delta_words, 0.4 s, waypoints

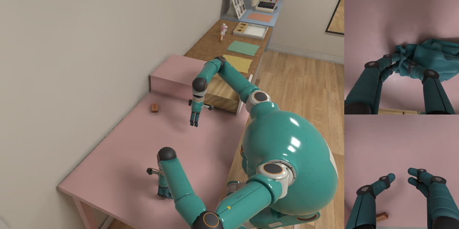R 149 852 978, 1 100 0, -33 0 -94, 27, tips 0 -23 146, 12 21 147, -12 21 146. L -5 928 595, -1 100 0, 32 0 95, 4, tips 0 11 146, 12 -10 147, -12 -9 148. Base. Camera 949, 2 64 77, 100 -2 0

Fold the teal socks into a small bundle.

R right 0t500500500i500500500m500500500 L down 3 tipaway 0 close 4t500471483i500523489m500523488 B500500500
